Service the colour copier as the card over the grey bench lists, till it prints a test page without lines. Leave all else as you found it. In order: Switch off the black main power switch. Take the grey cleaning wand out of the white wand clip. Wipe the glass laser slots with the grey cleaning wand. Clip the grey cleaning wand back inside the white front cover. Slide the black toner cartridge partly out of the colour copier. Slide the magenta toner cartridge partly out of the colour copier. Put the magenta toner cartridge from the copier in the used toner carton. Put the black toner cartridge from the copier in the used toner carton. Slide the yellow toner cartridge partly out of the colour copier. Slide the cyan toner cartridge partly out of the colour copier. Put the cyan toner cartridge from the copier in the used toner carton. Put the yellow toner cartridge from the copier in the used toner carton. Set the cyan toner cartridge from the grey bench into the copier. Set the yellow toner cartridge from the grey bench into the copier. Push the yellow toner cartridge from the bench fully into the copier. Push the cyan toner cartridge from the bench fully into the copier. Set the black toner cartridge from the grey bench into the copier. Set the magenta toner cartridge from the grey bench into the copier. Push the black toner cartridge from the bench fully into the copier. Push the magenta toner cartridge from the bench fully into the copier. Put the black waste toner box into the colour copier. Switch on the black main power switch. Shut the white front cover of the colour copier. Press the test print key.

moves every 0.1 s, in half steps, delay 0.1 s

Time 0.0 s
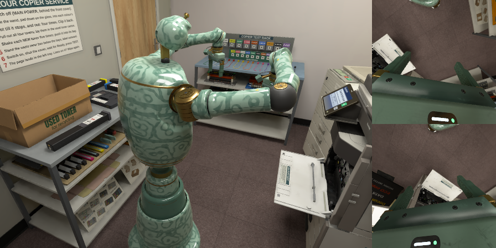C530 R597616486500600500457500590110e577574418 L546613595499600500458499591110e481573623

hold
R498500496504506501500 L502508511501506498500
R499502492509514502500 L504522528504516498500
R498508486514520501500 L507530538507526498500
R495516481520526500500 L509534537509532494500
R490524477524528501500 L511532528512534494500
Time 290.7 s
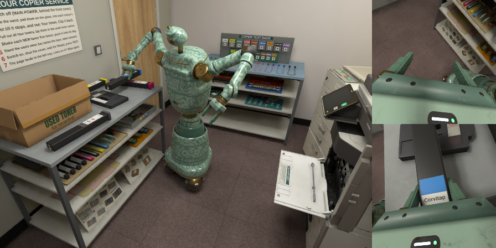C530 R370668730473575440409500542062e435582787 L528668549436575481471499596100e597584609

B501500445
B501500440
B501501435
B501501431
B501501426
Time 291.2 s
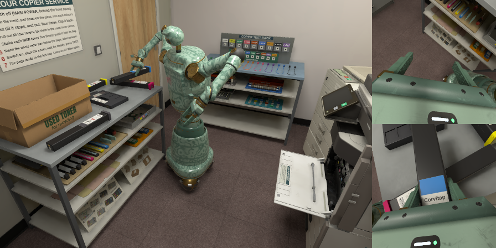C530 R382668760460575447421501561062e457582800 L494668548434575496493499600100e577584591

B501501423
B501501421
B502501419
B502501419
B501500420
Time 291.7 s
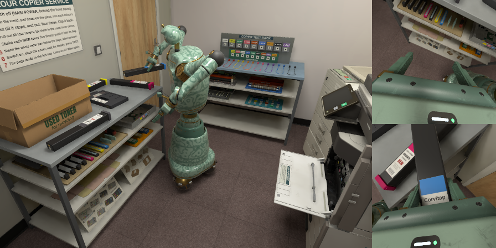C530 R408668795446575462443500582062e491582810 L452668558436575516524499597100e544584575

B501500420
B501501422
B501501425
B501501428
B501501434
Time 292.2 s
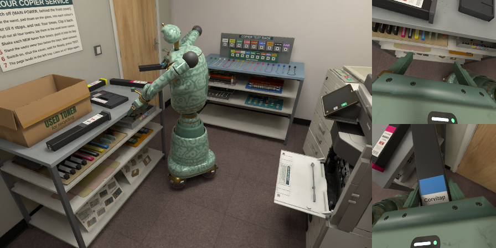C530 R442668819437575479469500595062e526582809 L415668581443575534551499586100e507584570

B501501440
B501500446
B501500452
B501501459
B501501467
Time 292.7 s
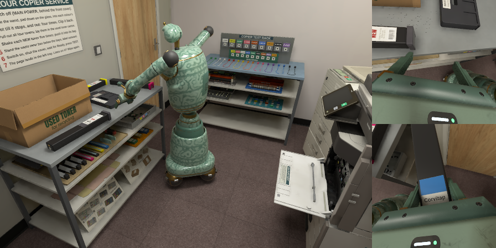C530 R471668830434575493490501600062e552582802 L393668603452575546568499573100e480584573

B501500475
B500500483
B500500492
B500500495
B500500490
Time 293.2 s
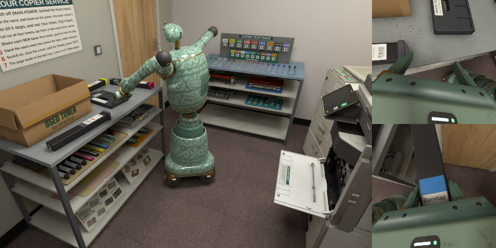C530 R480668833434575498497501600062e561582798 L387668611455575549573499568100e469584576

B500500480
B501500469
B501500459
B501500450
B501500443
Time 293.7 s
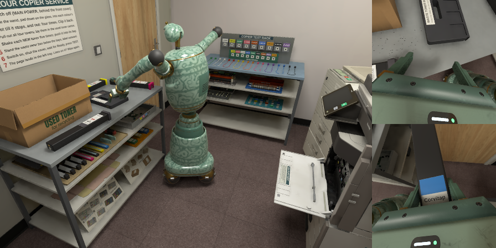C530 R496668835434575505508501600062e570582793 L378668625461575554580499560100e459584580

B501500435
B501500430
B501501426
B501501423
B501500422
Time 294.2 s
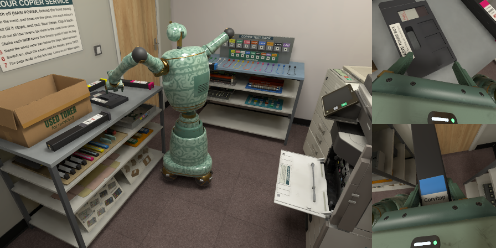C530 R533668833438575522534501594062e593582774 L365668661476575562593499537100e432584596

B501500421
B502500423
B502500426
B501500430
B501500434
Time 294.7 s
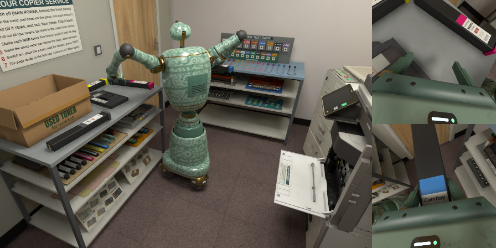C530 R573668820447575539560501580062e613582746 L362668704495575566600499508100e407584623

B501500442
B501500450
B500500458
B500500468
B500500478
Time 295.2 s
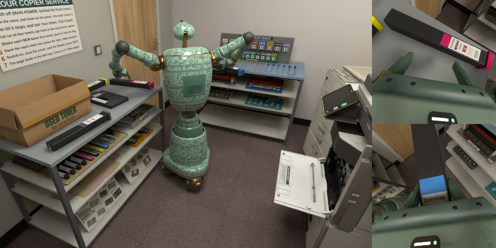C530 R597668805455575549574501567062e622582722 L368668733508575566599499488100e395584646

B501500489
hold
hold
hold
hold
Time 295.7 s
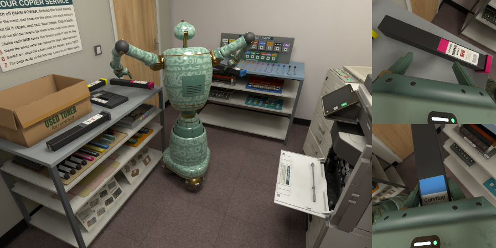C530 R600668802457575550576501565062e624582718 L369668737510575566599499486100e393584651

hold
L488502499503490500500
L478506499506480499500
L472508497508472499500
L467510497511466498500
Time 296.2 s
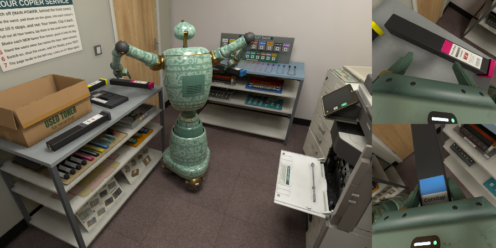C530 R600668802457575550576501565062e624582718 L366669737504573568600499496100e393585650

L462508497511464498500
L461508495510464500500
L461508495508464499500
L461506495508464499500
L461506495507464500500
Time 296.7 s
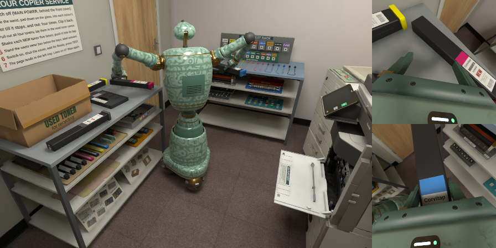C530 R600668802457575550576501565062e624582718 L355672736480566572596497529100e393589647

L461506495506462502500
L461506495506462502500
L458504496506462502500
L458504496504464501500
L459504494504464501500
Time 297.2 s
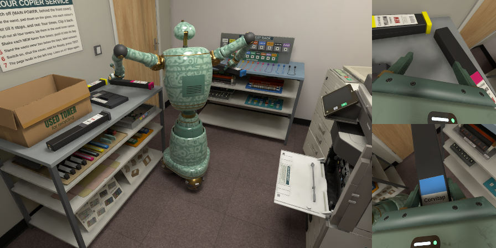C530 R600668802457575550576500565062e624582718 L344673735455562564580495560100e390590649

L459504494504462501500
L459502494504462501500e478514519
L459502494503462500500
L459500494502464501500
L459500494502464501500
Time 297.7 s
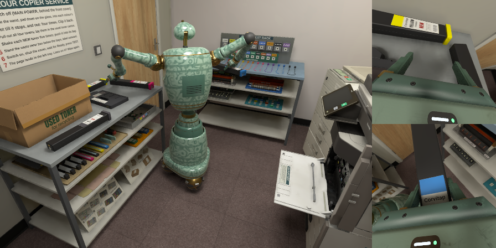C530 R600668802457575550576501565062e623582718 L333674734435560546554493584100e384593655

L462500494503462500500
L462500494503462500500
L462498494501464498500
L462498494502462497500
L462498494502462497500e476534522
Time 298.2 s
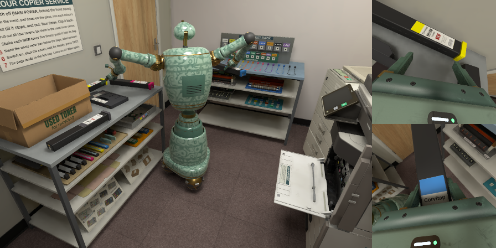C530 R600668802457575550576501565062e623582718 L323674733423560522521491597100e377597662

L462498494502464497500
L465496493502464497500
L468496493502462497500
L468496493502462497500
L466494495502464497500
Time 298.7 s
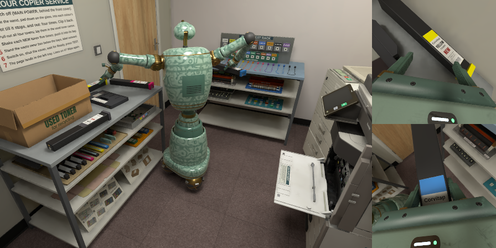C530 R600668802457575550576501565062e624582718 L313673731422563495485489598100e371606669

L468494493504464498500
L470494493504464498500
L471492495505462496500
L474492495505464496500
L475492493505464496500
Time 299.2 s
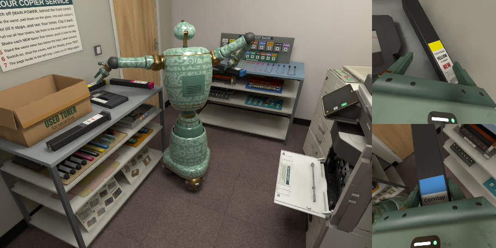C530 R600668802457575550576501565062e624582718 L304672730430566471452487587100e366618678

L475490493507464498500
L476490492507464498500
L479490491507464498500
L480490493507464498500
L483488492506464499500
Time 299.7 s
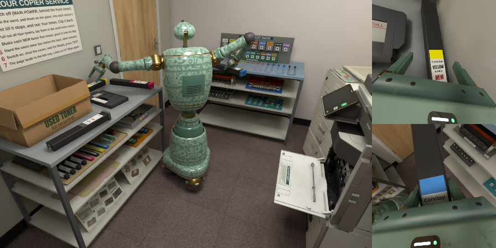C530 R600668802457575550576500565062e624582718 L298669728446570454425484564100e364630689

L487488490507466500500
L492490491504472501500
L495492494504482501500
L497496498502492501500
hold
